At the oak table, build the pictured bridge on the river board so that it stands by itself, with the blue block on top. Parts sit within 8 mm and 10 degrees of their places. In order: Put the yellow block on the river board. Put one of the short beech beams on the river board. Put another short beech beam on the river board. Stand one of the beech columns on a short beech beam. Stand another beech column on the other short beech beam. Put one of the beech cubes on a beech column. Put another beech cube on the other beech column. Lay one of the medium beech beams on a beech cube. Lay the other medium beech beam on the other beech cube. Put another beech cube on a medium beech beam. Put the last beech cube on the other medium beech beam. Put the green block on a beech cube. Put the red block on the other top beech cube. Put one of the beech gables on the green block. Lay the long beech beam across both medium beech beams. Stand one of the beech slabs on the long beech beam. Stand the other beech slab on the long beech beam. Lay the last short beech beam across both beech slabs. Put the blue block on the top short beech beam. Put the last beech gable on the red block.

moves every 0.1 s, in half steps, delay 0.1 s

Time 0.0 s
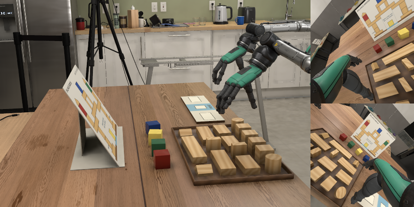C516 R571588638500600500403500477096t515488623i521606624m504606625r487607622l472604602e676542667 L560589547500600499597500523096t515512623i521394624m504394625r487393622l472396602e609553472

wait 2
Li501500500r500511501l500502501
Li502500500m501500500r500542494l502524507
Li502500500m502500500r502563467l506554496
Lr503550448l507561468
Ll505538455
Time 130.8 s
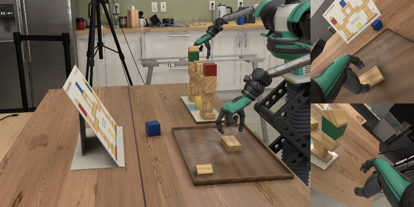C516 R562594816501600500400501490056t515511625i524582626m506582626r490540566l478539560e665519816 L566628598500600500599500512056t515489625i524418626m506418626r490460566l479461560e657539565

L500510500
hold
hold
L500500500
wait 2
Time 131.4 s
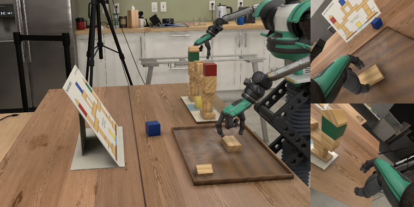C516 R562594816501600500400501490056t515511625i524582626m506582626r490540566l478539560e665519816 L566629598500600499599500512056t515489625i524418626m506418626r490460566l479461560e656539565

hold
L500512500
L500526500502500501500
L500534500
L500534500t500498500i500503500m500504500
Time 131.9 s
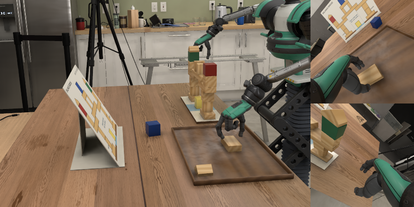C516 R562594816501600500400501490056t515511625i524582626m506582626r490540566l478539560e665519816 L566633598500600500599500512056t515489625i524418626m506418626r490460566l479461560e654540565

L500524500t500496500i500505500m500506500
L500514500i500505500
L500506500t500496500i500505500m500506500
Lt500501500i500506500m500501500
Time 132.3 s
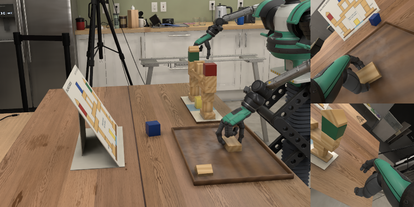C516 R562594816501600500400501490056t515511625i524582626m506582626r490540566l478539560e665519816 L566638598500600500599500512049t515487625i524422626m506423626r490460566l479461560e652542565

Lt500498500i499502500m500502499
L501498498t501491499i499503499m500504498r500500498l500500498
L501484498t501484498i499504499m500507498r500500497
L500466500t501484498i500506499r500500497l501500497
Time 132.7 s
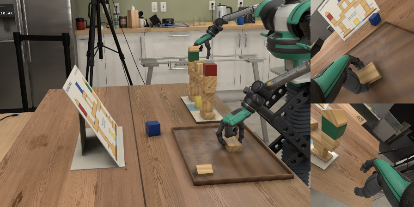C516 R562594816501600500400501490056t515511625i524582626m506582626r490540566l478539560e665519816 L566637598500600500599500512047t515486625i524424625m506424625r490460564l479461558e653541565

L499438502t501484497i500508499m500508498r500500497
L501414503m500509498r500500497l501499497
L496400511t501485498i499508499r500500497
L490398524r500500497l500500498
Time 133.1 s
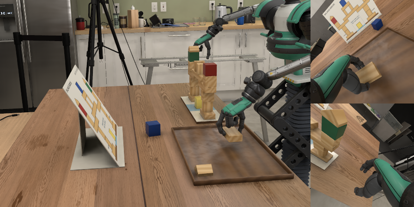C516 R562594816501600500400501490056t515511625i524582626m506582626r490540566l478539560e665519816 L566623598500600500599500512046t515485624i524424625m507424625r490460561l479460555e660537565

L482404545r500499497l500500498
L476414563501502498500
L472424574t501484498m499508498r500499498l500499498
L470430580
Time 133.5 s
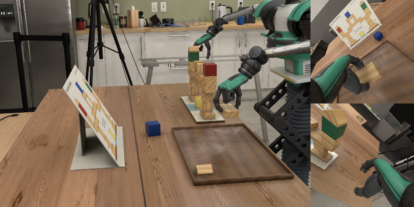C516 R562594816501600501400501490056t515511625i524582626m506582626r490540566l478539560e665519816 L561601611500600500599500511046t515486624i524425625m506425625r490459558l479460553e655537565

L471432583e420504501
L472434586r500499499l500499499
L472434586
L473438587
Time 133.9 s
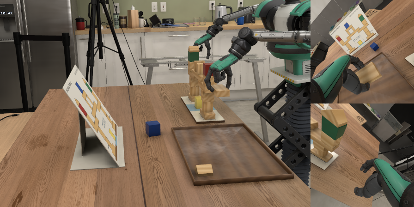C516 R562594816501600501400501490056t515511625i524582626m506582626r490540566l478539560e665519816 L556589627500600500599500511046t515486624i524425625m506425625r490459557l478459552e637537567

L476436586t500484498r499499499
L478436587e406476537
L480436588
L484436588500502500500
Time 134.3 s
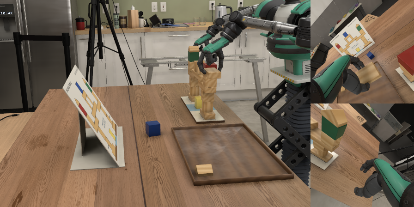C516 R562594816501600501400501490056t515511625i524582626m506582626r490540566l478539560e665519816 L550573648500600500599500511046t514486624i524425625m506425625r490458556l478459551e616533575

L486438589
L486442592
L491450597e426468572
L495462602e432466583
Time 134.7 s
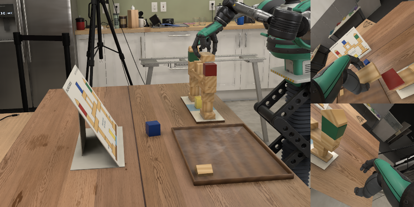C516 R562594816501600501400501490056t515511625i524582626m506582626r490540566l478539560e665519816 L548562665501600500599499511046t514486624i524425625m506425625r490458556l478459551e599526590

L497476606e438472587
L498488608499502502500e444480593
L502506609e451488597
L506520606e459498595
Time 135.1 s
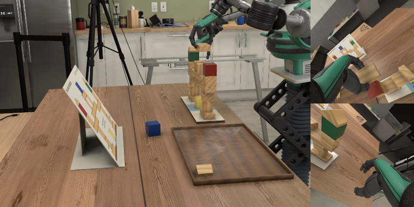C516 R562594817501600501400501490056t515511625i524582626m506582626r490540566l478539560e665519816 L548558689500600499600500510046t514486624i524425625m506425625r490458556l478459551e587522610

L507526605e468502593
L509534601e474508594
L511544598e480514591
L510546592e487518583
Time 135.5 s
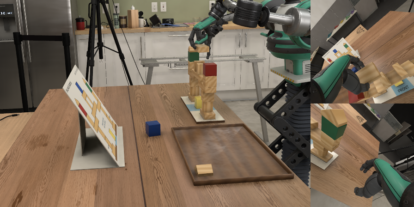C516 R562594816501600501400501490056t515511625i524582626m506582626r490540566l478539560e665519816 L550566714500600499600500510046t514486624i524425625m506425625r490458556l478459551e581523631

L507544570e493518566
L505542545e497518540
L502530520
L501518505
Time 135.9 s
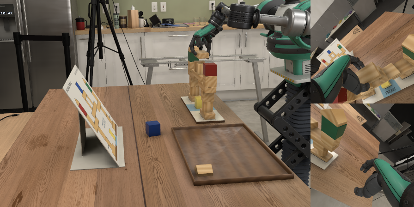C516 R562594817501600500400501490056t515511625i524582626m506582626r490540566l478539560e665519816 L551574725500600499600500510046t514486624i524425625m506425625r490458556l478459551e580526641

L501510498
hold
hold
L500500500
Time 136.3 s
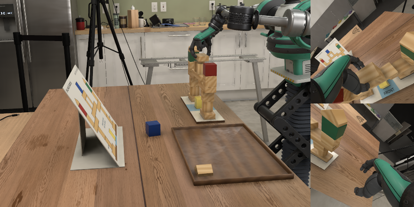C516 R562594817501600500400501490056t515511625i524582626m506582626r490540566l478539560e665519816 L551576725500600499600500510046t514486624i524425625m506425625r490458556l478459551e580527641

hold
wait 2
L498506499
L497514501t500488499i500505499m500505499
L497512501t500496500i500502500m500502500
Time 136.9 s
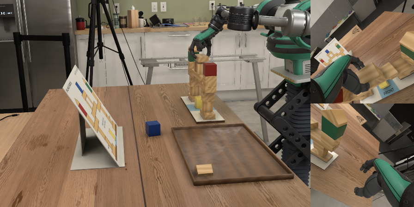C516 R562594817501600500400501490056t515511625i524582626m506582626r490540566l478539560e665519816 L551578725500600499600500510046t514486624i524425625m506425625r490458556l478459551e580528641

L498506499t500501500i500499500m500499500
Lt500501500i500498500m500499500
Lt500501500i500498500m500498500
L500498500t500502500i500498500m500498500
L500492500t500504500i500496500m500496500
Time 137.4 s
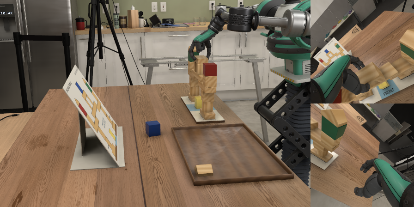C516 R562594817501600500400501490056t515511625i524582626m506582626r490540566l478539560e665519816 L551579725500600499600500510050t514488625i524423625m506423626r490458556l478459551e580529641

L499476497
L495458490t501500500i500497500m500497500r500502503l500501503
L483448471i500498500r500502506
L467452450t501498500r500501505l501503504
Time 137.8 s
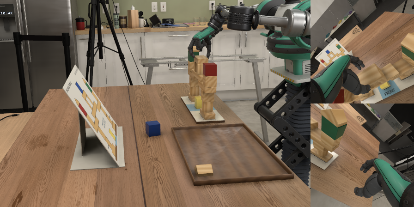C516 R562594817501600500400501490056t515511625i524582626m506582626r490540566l478539560e665519816 L549571722500600499600501510057t515490625i524418625m506418626r490460559l478459554e580526639

L453478430500498500500r500500503l501501504e506486440
L446510419500496500500t500499500r500500502l501501504
L445532418501494498500r500500502l500499503
L446544419501494498500r500500502l500500502
